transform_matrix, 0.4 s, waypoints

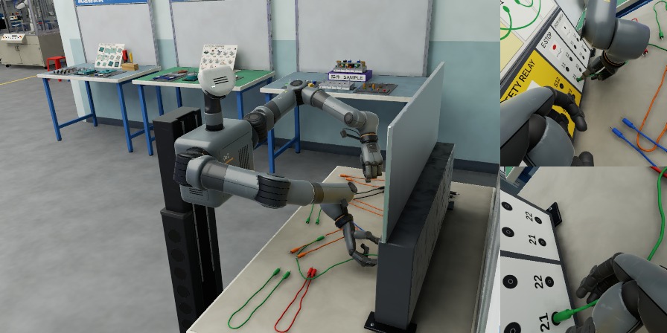R 636 -2 66, 96 8 -26, -13 -70 -71, 38, tips 17 20 124, 26 74 125, 6 74 125, -13 40 66. L 525 276 190, 0 0 -100, -52 85 0, 15, tips 18 -25 108, 26 -68 109, 6 -44 75, -13 -40 67. Base. Camera 919 -1281 921, -46 80 -39, 88 47 -6
right matrix: 0.241 -0.130 0.962 0.636 -0.713 -0.696 0.085 -0.002 0.658 -0.707 -0.260 0.066; gripper: 0.038; thumb: 0.017 0.020 0.124; index: 0.026 0.074 0.125; middle: 0.006 0.074 0.125; ring: -0.013 0.040 0.066
left matrix: -0.854 -0.520 -0.004 0.525 -0.520 0.854 0.000 0.276 0.003 0.002 -1.000 0.190; gripper: 0.015; thumb: 0.018 -0.025 0.108; index: 0.026 -0.068 0.109; middle: 0.006 -0.044 0.075; ring: -0.013 -0.040 0.067
base: 0.000 0.000 0.000

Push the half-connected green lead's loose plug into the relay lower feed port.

right matrix: 0.239 -0.131 0.962 0.588 -0.714 -0.696 0.082 -0.039 0.659 -0.706 -0.260 0.108; gripper: 0.037; thumb: 0.017 0.021 0.124
left matrix: -0.854 -0.519 -0.004 0.525 -0.519 0.854 0.000 0.276 0.003 0.002 -1.000 0.190; middle: 0.006 -0.044 0.074; ring: -0.013 -0.040 0.065
base: 0.000 0.000 0.001
